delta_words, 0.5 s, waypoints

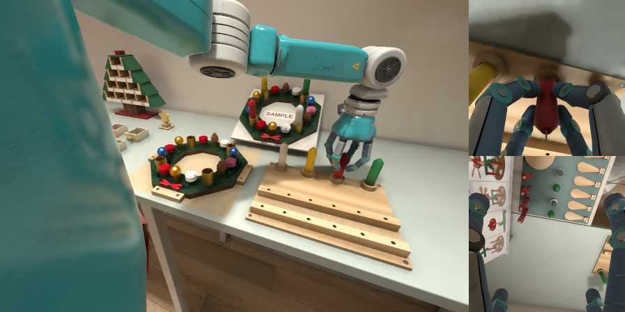R 512 -93 -59, 0 100 0, -55 0 83, 126, tips 0 -73 123, 72 0 123, 0 72 123, -72 0 123. L 259 262 402, -1 100 0, 79 1 61, 22, tips 0 17 123, 18 0 123, 0 -18 123, -18 0 123. Base. Head 57 31. Camera 314, 0 51 86, 100 0 0

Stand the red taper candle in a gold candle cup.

R right 0t500500500i500500500m500500500 L up 13 cw 2 close 21t500489496i485500494m500515494r516500494 B500500500 E500500
